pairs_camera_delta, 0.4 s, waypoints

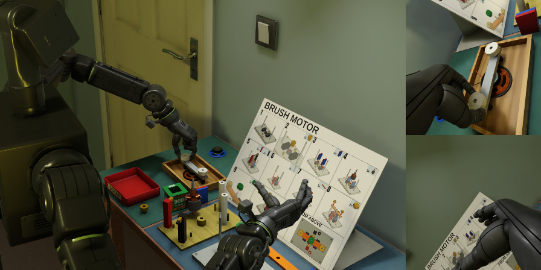R 165 105 1196, -2 -59 81, 100 -1 1, 81, tips 13 -10 103, 18 89 104, 3 90 105, -11 90 102, -24 88 86. L -53 64 1716, -3 89 46, -98 -11 15, 9, tips 12 -24 104, 14 -57 105, 6 -36 59, -8 -33 53, -18 -33 48. Base. Camera 884, 0 -89 -45

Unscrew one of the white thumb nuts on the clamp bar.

R: position x=+0 y=+0 z=+1 | L: position x=+1 y=+1 z=-1 rotation rx=+0.4 ry=-45.0 rz=-24.6 grip=-9 thumb thumb_x=+3 thumb_y=-16 thumb_z=-5 index index_x=+2 index_y=+19 index_z=-6 middle middle_x=+0 middle_y=+0 middle_z=-5 ring ring_x=+0 ring_y=+0 ring_z=-3 little little_x=+0 little_y=+0 little_z=-3 | base forward=+0 left=+0 turn_left=+0.0
